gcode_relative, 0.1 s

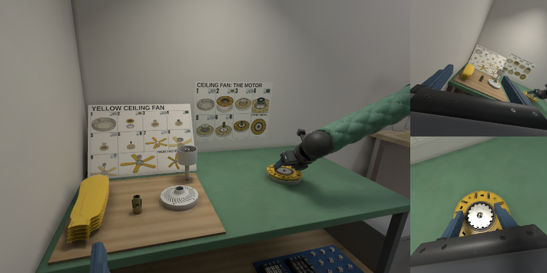R 613 -531 53, 61 -40 -68, -54 -84 0, 68. L 508 285 213, 91 -41 8, -42 -89 20, 110. Base. Camera 277 292 416, 66 -69 -29, -72 -69 3

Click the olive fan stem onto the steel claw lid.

T1 G91 G1 X0.0 Y0.9 Z5.8
